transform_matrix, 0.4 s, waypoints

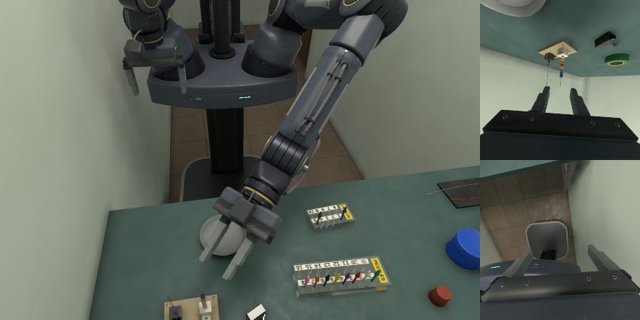R 260 -165 187, 0 0 -100, 0 -100 0, 110. L 706 -27 120, 69 -58 -43, 64 77 0, 40. Camera 936 -3 599, -70 5 -71, 7 100 0
right matrix: 1.000 0.000 -0.002 0.260 0.000 -1.000 -0.001 -0.165 -0.002 0.001 -1.000 0.187; gripper: 0.110
left matrix: -0.328 0.642 0.693 0.706 0.275 0.767 -0.580 -0.027 -0.904 0.000 -0.428 0.120; gripper: 0.040

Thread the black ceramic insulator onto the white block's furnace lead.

right matrix: 1.000 0.000 -0.001 0.260 0.000 -1.000 -0.001 -0.165 -0.001 0.001 -1.000 0.187
left matrix: -0.330 0.643 0.691 0.688 0.276 0.765 -0.582 -0.012 -0.903 -0.001 -0.430 0.144
